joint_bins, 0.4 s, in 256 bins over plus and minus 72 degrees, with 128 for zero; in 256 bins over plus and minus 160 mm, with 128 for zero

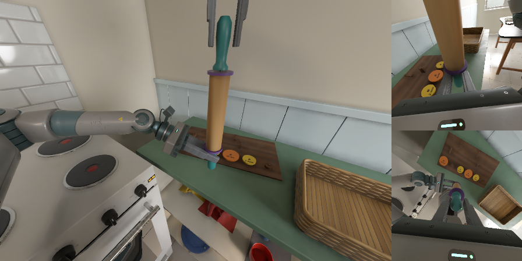R joints 145 11 -97 64 139 -115 -117, 483 -43 431, 0 0 -100, -4 -100 0, 42. L joints 101 42 -98 120 -41 28 -48, 485 -49 106, -12 -90 -42, -99 13 0, 25. Torso joints 522. Base. Head 2 31. Camera 145 4 411, 85 3 -52, 4 -100 0

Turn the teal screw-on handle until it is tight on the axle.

130 128 124 128 131 130 114 31 128 128 128 128 128 128 128 0 128 128 128 128 128 128
